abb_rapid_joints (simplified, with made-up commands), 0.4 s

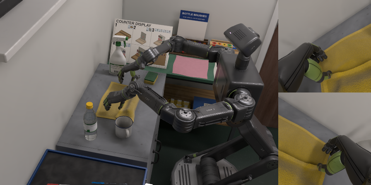R joints 84 34 -77 93 -131 77 -109, 610 -130 56, 10 11 -99, 98 -18 8, 39, tips 15 20 124, 21 73 125, 4 74 125, -13 74 122, -27 76 109. L joints 91 28 -89 75 68 -55 46, 657 87 53, 5 -14 -99, -98 18 -8, 39, tips 15 -20 124, 21 -74 125, 4 -73 125, -13 -74 122, -28 -76 109. Torso joints 364. Camera 558 1366 1171, -2 -78 -62, -100 -3 6
T_ROB_R: MoveAbsJ [83.5,34.4,-77.3,93.1,-131.2,77.3,-108.6], v10, fine, tool0;
T_ROB_R: g_MoveTo 38.7;
T_ROB_R: Set_thumb [15.2,19.8,124.2];
T_ROB_R: Set_index [21.0,73.4,125.1];
T_ROB_R: Set_middle [4.1,73.5,125.4];
T_ROB_R: Set_ring [-12.6,74.3,121.8];
T_ROB_R: Set_little [-27.4,75.8,109.0];
T_ROB_L: MoveAbsJ [91.3,27.6,-89.2,74.6,68.2,-55.2,45.9], v10, fine, tool0;
T_ROB_L: g_MoveTo 38.5;
T_ROB_L: Set_thumb [15.0,-19.9,124.2];
T_ROB_L: Set_index [21.0,-73.6,125.0];
T_ROB_L: Set_middle [3.7,-73.4,125.1];
T_ROB_L: Set_ring [-12.5,-73.7,121.8];
T_ROB_L: Set_little [-27.7,-75.6,109.1];
Set_torso [363.8];

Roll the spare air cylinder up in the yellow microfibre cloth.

T_ROB_R: MoveAbsJ [84.7,26.3,-77.1,70.9,-127.8,69.0,-120.5], v300, fine, tool0;
T_ROB_R: g_MoveTo 39.0;
T_ROB_R: Set_thumb [15.3,19.1,124.2];
T_ROB_R: Set_middle [4.2,73.8,124.9];
T_ROB_R: Set_ring [-12.5,74.3,121.7];
T_ROB_R: Set_little [-27.3,75.9,108.9];
T_ROB_L: MoveAbsJ [90.2,11.4,-86.9,42.0,78.6,-52.2,25.6], v400, fine, tool0;
T_ROB_L: Set_thumb [15.0,-20.1,124.2];
T_ROB_L: Set_middle [3.7,-74.3,124.8];
T_ROB_L: Set_ring [-12.1,-73.6,121.3];
T_ROB_L: Set_little [-27.8,-74.9,109.5];
